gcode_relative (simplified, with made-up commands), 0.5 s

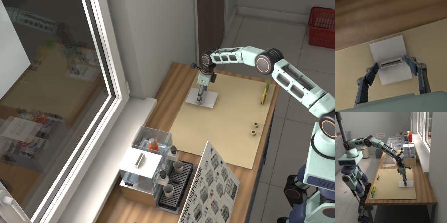R 676 -301 46, 16 0 -99, 0 -100 0, 91. Base. Camera 203 1080 1583, 30 -59 -75, -93 -36 -8

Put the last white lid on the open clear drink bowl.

G91 G1 X0.1 Y-0.2 Z-0.6 A0.0 B0.0 C0.0 S50.5
